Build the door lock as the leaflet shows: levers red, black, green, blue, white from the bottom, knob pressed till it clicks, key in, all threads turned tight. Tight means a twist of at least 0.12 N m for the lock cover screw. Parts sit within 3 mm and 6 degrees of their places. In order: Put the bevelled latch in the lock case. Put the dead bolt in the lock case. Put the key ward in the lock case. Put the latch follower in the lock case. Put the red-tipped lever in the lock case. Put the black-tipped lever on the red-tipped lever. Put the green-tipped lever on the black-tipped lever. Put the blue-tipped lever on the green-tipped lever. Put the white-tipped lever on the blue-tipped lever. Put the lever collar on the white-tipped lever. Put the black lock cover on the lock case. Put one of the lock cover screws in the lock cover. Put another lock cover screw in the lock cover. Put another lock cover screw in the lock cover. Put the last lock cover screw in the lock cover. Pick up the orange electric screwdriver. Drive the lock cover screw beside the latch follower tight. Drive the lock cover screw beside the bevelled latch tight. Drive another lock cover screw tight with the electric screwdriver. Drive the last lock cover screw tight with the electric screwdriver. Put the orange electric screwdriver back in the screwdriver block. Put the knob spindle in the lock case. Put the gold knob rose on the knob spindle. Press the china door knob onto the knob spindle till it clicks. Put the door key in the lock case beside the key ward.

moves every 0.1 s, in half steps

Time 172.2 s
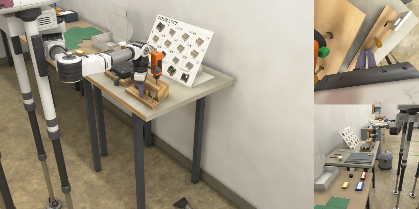C531 R483694602500600500489500401008e420630538

R500426500
R500398500
R499380502
R494378511499498502500
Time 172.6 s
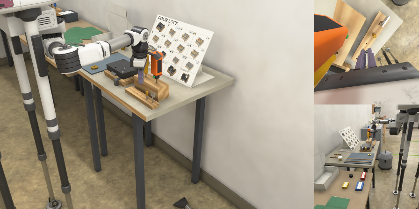C531 R483675603500600500489500401008e419620538

R475398539499484502500
R453428570500470500500
R437472593500458500500
R430504603502454501500e547502527
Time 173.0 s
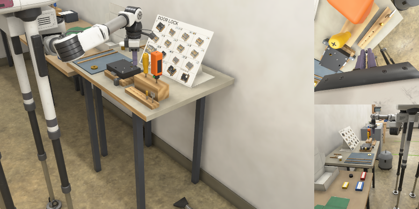C531 R475659615501600499507499400008e423611542

R428522609500452503500e561506535
R428524609502452501500e568504546
R426524607502454501500e574502555
R426522607502454501500
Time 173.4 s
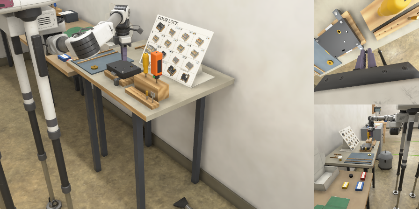C531 R460663638500600499541499409008e437611551

R428522609502454501500
R429524607500454500500
R430530605500454500500
R434536598502456501500
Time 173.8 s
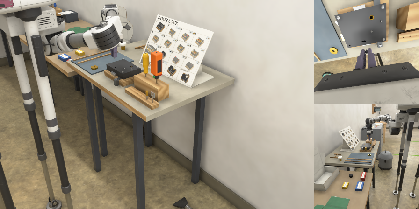C531 R445669661500600499569499427008e454609571

R449548575502468501500
R467556548502480501500
R486548522502490501500
R495532506
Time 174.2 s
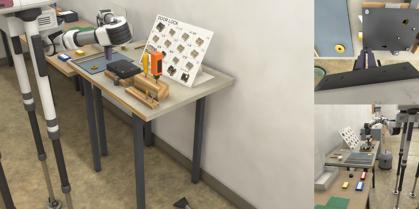C531 R437679672500600499580500440008e463612586

R500516500
hold
hold
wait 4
R500502500
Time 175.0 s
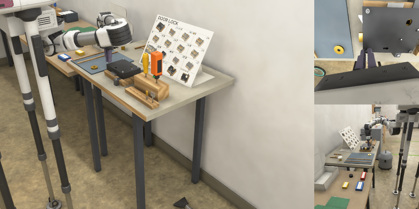C531 R437681672500600500580500440008e463613586

R500506500
R500508500
R500508500
R500506500501500498500
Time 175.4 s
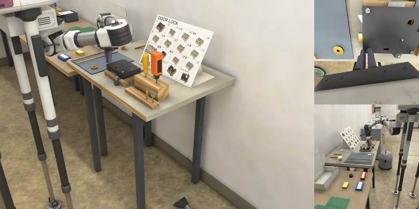C531 R437682672500600500580500440008e463614586

R500506500
R500506500
R500506500
R500504500
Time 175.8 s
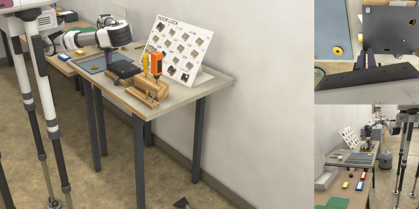C531 R437684672500600500580500440008e463614586

hold
hold
R500502500500500500510
R500502500500500500506
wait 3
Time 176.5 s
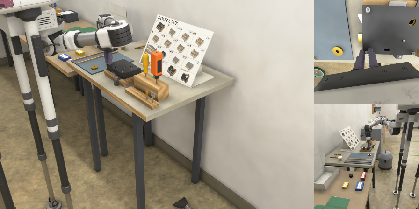C531 R437684672500600500580500440014e464614586

hold
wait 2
R501482498
R507464495500502500540e493490487
R520442480500518500540e480482467
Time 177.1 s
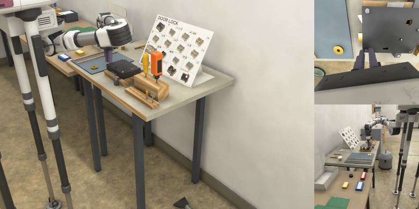C531 R437680672500600500580500440014e463613585

R540428462500536500540
R562424444500552500540
R576430432500560500500
R582436424499566502500
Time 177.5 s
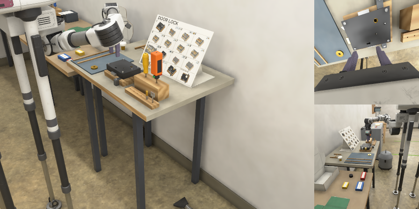C531 R449665661500600501556500417059e453607570

R584438421497568500500
R584438421498568499500
R583438423498568499500
R583438423500570500500
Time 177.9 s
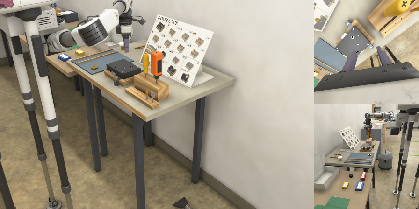C531 R466652644500600500510500400059e440601558

R586438422500570500500e460474479
R586438422498568499500e481498485
R586438422498568499500e491502493
R586440422498566499500e496496499
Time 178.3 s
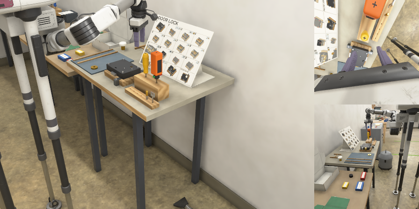C531 R484639628500600501460501408059e434599555

R583444423498564499500e499490504
R573470433498558499500
R560500446498550499500
R536522470498530499500
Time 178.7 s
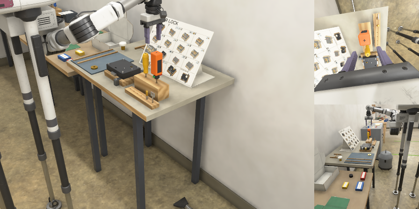C531 R499632613500600501426500433059e434598555

R513528490498512499500
R500520500
hold
hold
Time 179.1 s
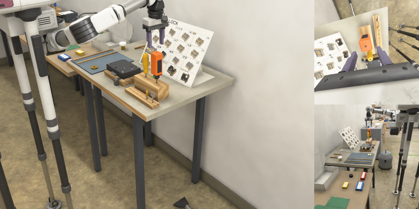C531 R501636612500600500422500437059e434599555

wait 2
R503512500
R504524498
R505530497
R505532497
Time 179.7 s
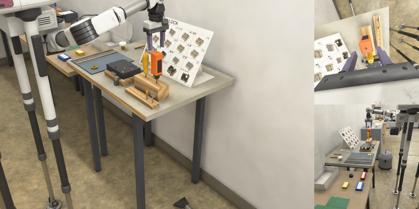C531 R501640612500600500422500437059e434600554

R503534500
R502538501
R500542500
R498546499
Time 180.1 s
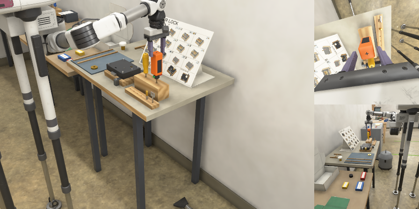C531 R502648612500600500422500437059e435604553

R500546500
R500546500
R500546500
R500544500
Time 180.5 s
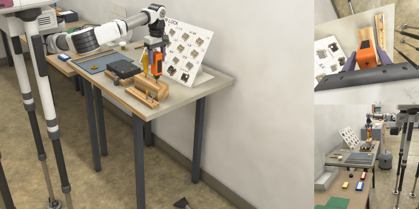C531 R502657612500600500422500437059e435608551

R500536500
R500524500
R499512502
hold
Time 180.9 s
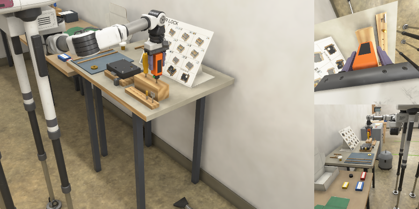C531 R502663612500600500422500437059e435611550

R500500500
R500500500500500500460
R500500500500500500460
R500500500500500500460
hold
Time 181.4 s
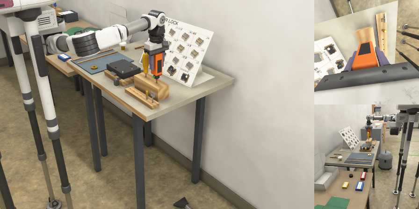C531 R502663612500600500422500437043e435611550

R500500500502500501460
R500500500500500500490
R500500500500500500490
R500500500500500500490
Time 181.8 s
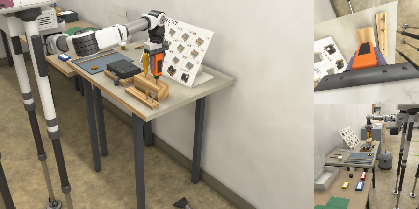C531 R502663612500600500422500437042e435611550

hold
hold
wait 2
R500484500
R500464500
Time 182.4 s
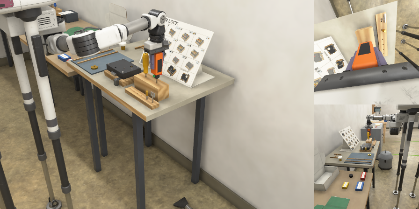C531 R502661612500600500422500437042e435610551

R502432501
R500402503
R499384512e503454522
R496386528500496500500e509454530
